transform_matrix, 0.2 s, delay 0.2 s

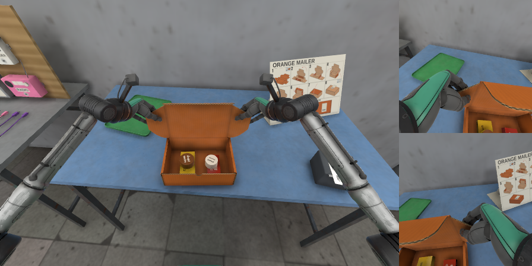R 567 -145 198, 18 65 -74, 93 -35 -7, 0, tips 15 40 124, 21 53 124, 5 54 125, -13 53 122, -28 52 110. L 565 142 196, 17 -63 -75, -93 -35 8, 0, tips 15 -43 123, 21 -56 124, 4 -56 124, -12 -56 122, -27 -56 109. Base. Head 0 43. Camera 104 -1 585, 70 -1 -71, -1 -100 0
right matrix: 0.306 0.935 0.181 0.567 0.679 -0.348 0.647 -0.145 0.668 -0.075 -0.741 0.198; gripper: 0.000; thumb: 0.015 0.040 0.124; index: 0.021 0.053 0.124; middle: 0.005 0.054 0.125; ring: -0.013 0.053 0.122; little: -0.028 0.052 0.110
left matrix: 0.320 -0.931 0.173 0.565 -0.687 -0.354 -0.634 0.142 0.652 0.084 -0.753 0.196; gripper: 0.000; thumb: 0.015 -0.043 0.123; index: 0.021 -0.056 0.124; middle: 0.004 -0.056 0.124; ring: -0.012 -0.056 0.122; little: -0.027 -0.056 0.109
base: 0.000 0.000 0.000
head: -0.008 0.743

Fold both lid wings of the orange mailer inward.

right matrix: 0.580 0.698 0.420 0.554 0.426 -0.700 0.574 -0.135 0.694 -0.154 -0.703 0.196; thumb: 0.017 0.059 0.116; index: 0.020 0.044 0.121; middle: 0.005 0.049 0.123; ring: -0.013 0.050 0.121; little: -0.027 0.051 0.108
left matrix: 0.589 -0.692 0.417 0.553 -0.432 -0.706 -0.561 0.131 0.683 0.150 -0.715 0.194; thumb: 0.017 -0.058 0.117; index: 0.020 -0.048 0.121; middle: 0.005 -0.053 0.122; ring: -0.013 -0.052 0.120; little: -0.027 -0.055 0.109
